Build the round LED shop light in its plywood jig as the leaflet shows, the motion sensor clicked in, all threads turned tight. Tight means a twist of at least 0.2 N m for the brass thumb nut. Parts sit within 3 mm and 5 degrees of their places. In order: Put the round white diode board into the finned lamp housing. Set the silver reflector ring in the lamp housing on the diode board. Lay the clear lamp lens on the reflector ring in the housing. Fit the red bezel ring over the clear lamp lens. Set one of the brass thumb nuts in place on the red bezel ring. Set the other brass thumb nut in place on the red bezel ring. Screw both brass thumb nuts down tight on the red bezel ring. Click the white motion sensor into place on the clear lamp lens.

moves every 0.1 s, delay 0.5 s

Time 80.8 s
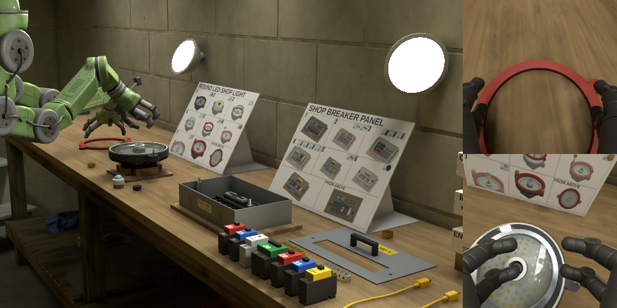C513 R435592771554575538570485430048t518468631i518532630m482532630r482467631e369577684 L374621897472570566592500539126t518575646i518424645m482423644r482577644e344576795

R535474448503514500500e518494499 Lt500508497i500484496m500484496r500516496
R535472448503514500500e522493500 Le501498501
R535473448502514500500e524491499 Li500485496r500515496
R535473448502514500500e524485497 Li500495498e500501500
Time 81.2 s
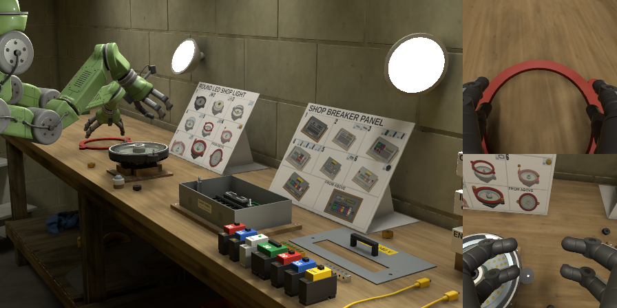C513 R451579747561574529553489416048t518468631i518532630m482532630r482467631e372576680 L374621897472570566592500539125t518572647i518431648m482430648r482569648e344576795

R534473448503514500500e527487496 Le501501501
R532474450503514499500e528487496
R530475454502512499500e527486495
R524481464502510499500
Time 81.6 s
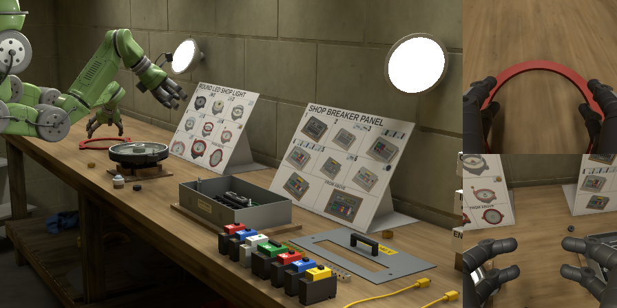C513 R466568726565573520536494407048t518468631i518532630m482532630r482467631e380574678 L374621897472570566592500539120t518570648i518433649m482433648r482566649e344576795

R516488476501507499500
R508493487
R502496495
R499498498
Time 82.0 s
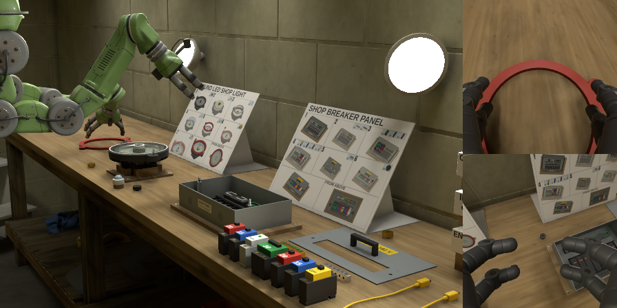C513 R480557704568573510517498401048t518468631i518532630m482532630r482467631e390568677 L374621897472570566592500539126t518572647i518428647m482429647r482571647e344576795

hold
hold
hold
hold
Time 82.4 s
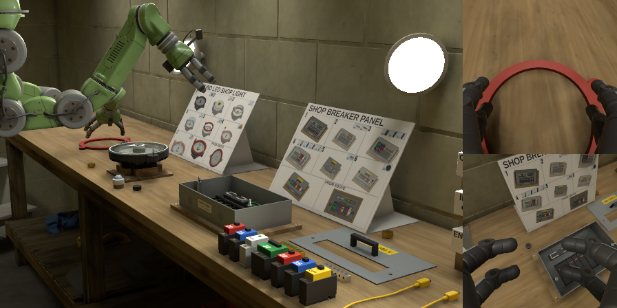C513 R488552693569573504507500400048t518468631i518532630m482532630r482467631e397564674 L375621897472570566592500539126t518572647i518428647m482429647r482572647e344575795

R499500500 L499499500
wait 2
R499500499
hold
L499500499
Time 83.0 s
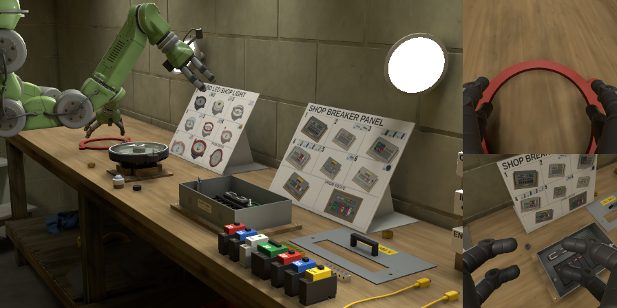C513 R488551693569572504507499400048t518468631i518532630m482532630r482467631e397564674 L374621897472570566592500539126t518572647i518428647m482429647r482572647e344575795

L499504499
L499509499
L499514499500501499500
L499517499
L499515499
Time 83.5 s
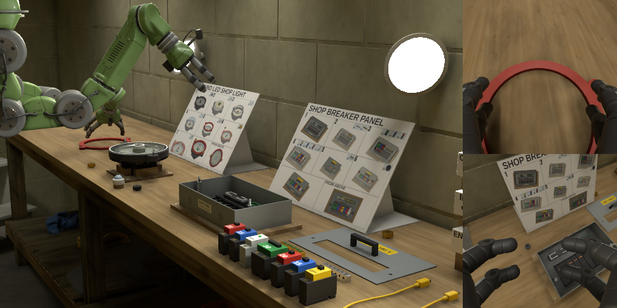C513 R488552693569572504507499400048t518468631i518532630m482532630r482467631e397564674 L374621897472570566592500539126t518572647i518428647m482429647r482572647e344575795

L499510499500500500500t500503500i500497500m500497500r500503500
Lt500508496i500492496m500491496r500508496
L498504498t500513493i500487493m500485492r500513493
Lt500512492i500487492m500482488r500513492
